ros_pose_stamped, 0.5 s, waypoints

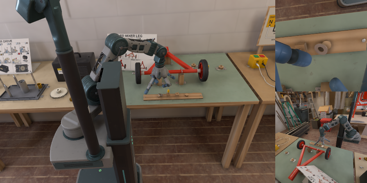R -421 -348 85, -3 2 -100, 59 -81 -3, 46, tips 0 -33 128, 124 0 138, 0 32 127, -124 0 138. Base. Camera -296 752 875, 2 -80 -60, -100 2 -6
pose: {position: {x: -0.4207, y: -0.3482, z: 0.0853}, orientation: {x: -0.951, y: -0.308, z: 0.012, w: 0.013}}
gripper: {position: 0.0461}
thumb: {thumb_x: 0.0000, thumb_y: -0.0327, thumb_z: 0.1284}
index: {index_x: 0.1241, index_y: 0.0000, index_z: 0.1381}
middle: {middle_x: 0.0000, middle_y: 0.0325, middle_z: 0.1274}
ring: {ring_x: -0.1241, ring_y: 0.0000, ring_z: 0.1381}
base: {forward: 0.0000, left: 0.0000, turn_left: 0.000}

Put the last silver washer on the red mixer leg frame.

pose: {position: {x: -0.4233, y: -0.3477, z: 0.0011}, orientation: {x: -0.963, y: -0.271, z: 0.001, w: -0.003}}
gripper: {position: 0.0465}
thumb: {thumb_x: 0.0000, thumb_y: -0.0327, thumb_z: 0.1283}
index: {index_x: 0.1236, index_y: 0.0000, index_z: 0.1385}
middle: {middle_x: 0.0000, middle_y: 0.0327, middle_z: 0.1273}
ring: {ring_x: -0.1235, ring_y: 0.0000, ring_z: 0.1383}
base: {forward: -0.0001, left: 0.0000, turn_left: 0.000}
